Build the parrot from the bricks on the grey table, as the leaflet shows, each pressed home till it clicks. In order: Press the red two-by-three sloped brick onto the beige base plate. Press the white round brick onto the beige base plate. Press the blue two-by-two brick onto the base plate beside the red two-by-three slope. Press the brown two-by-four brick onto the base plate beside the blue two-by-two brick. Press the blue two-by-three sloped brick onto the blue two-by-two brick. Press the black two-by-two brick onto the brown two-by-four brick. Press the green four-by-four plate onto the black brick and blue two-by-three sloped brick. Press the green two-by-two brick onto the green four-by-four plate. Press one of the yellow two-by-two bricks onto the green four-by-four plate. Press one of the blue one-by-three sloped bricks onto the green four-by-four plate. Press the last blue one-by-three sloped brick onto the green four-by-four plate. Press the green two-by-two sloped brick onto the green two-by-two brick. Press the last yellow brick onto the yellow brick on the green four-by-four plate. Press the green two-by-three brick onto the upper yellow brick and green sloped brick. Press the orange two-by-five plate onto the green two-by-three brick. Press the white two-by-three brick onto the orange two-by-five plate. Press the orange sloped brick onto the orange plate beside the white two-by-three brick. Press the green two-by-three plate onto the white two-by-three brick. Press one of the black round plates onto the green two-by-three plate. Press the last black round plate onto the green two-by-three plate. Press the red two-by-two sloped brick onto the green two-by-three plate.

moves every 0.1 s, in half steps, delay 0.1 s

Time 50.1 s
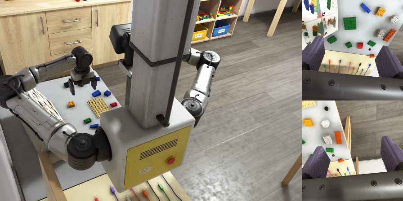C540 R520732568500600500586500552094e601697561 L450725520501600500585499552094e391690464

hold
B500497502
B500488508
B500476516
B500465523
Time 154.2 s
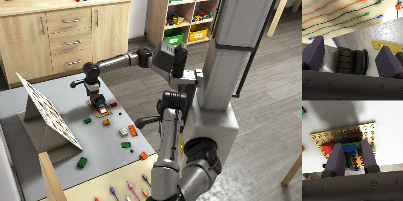C540 R452779571500600500448500585032e524727609 L539693417500600500497500600094e535677341

R499504496
R497508493500498500500
R500514494
R501516497
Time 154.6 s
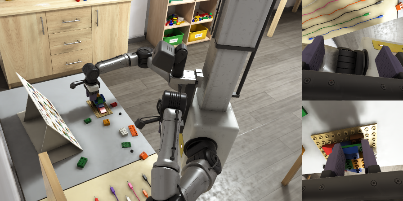C540 R451780569500600500447500585032e523727608 L539693417500600499497501600094e535677341

hold
hold
R501500502e503492503
R501492502
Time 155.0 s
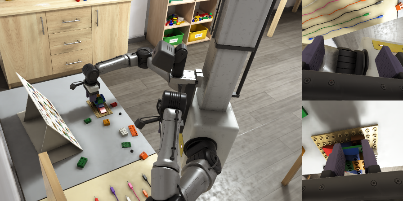C540 R451780569501600500447500585033e523727608 L539693417500600499497501600094e535677341

R501490502
hold
hold
hold
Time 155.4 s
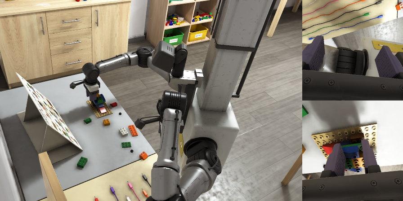C540 R451779570500600500447500585032e523726608 L539693417500600500497500600094e535677341

R502492499
R501482497500506500514
R499466486500530500500
R496458467500558500500
R492476441500580500500
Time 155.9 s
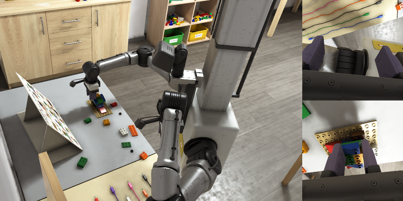C540 R451774568500600500460500592033e522724607 L539693417500600500497500600094e535677341

R491506422500590500500
R492534413500596500500e458518463
R494546419500596500500e459518462
R495554433500590500500
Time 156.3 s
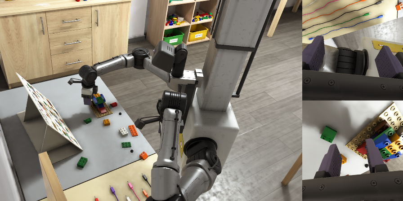C540 R450776551500600500525500597046e513727600 L539693417500600499497501600094e535677341

R495554448500580500500
R498546467500560500500
R497534482499542503500
R500518494498522501500
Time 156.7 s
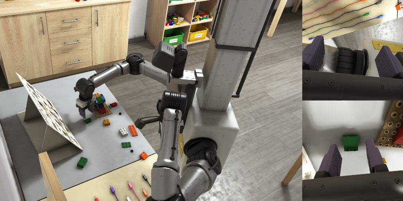C540 R449786542500600500569500572046e509733595 L539693417500600499497501600094e535677341

R500506500500508500500
hold
hold
R500512500
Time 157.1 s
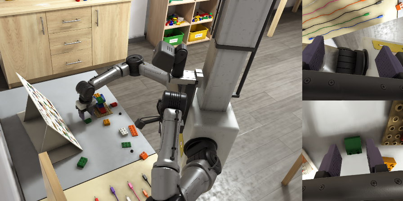C540 R449788541500600500574500567046e509734595 L539693417500600499497501600094e535677341

R500524500
R500530500
R500526500500500500460
R500520500500500500460
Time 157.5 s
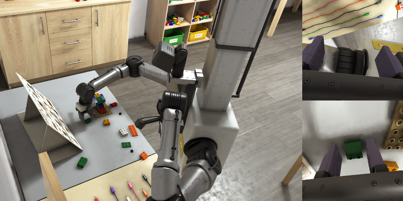C540 R449793541500600500574500567046e509736595 L539693417500600499497501600094e535677341

R500512500500500500460
R500504500500500500460
R500502500500500500465
R500500500
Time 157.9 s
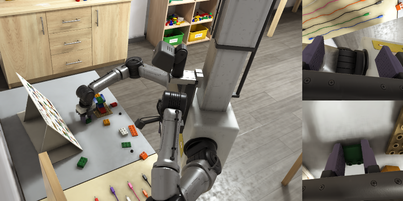C540 R449795541500600500574500567031e509737594 L539693417500600499497500600094e535677341

hold
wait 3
R500486500
R500470500500494500500
R501460502500468500500
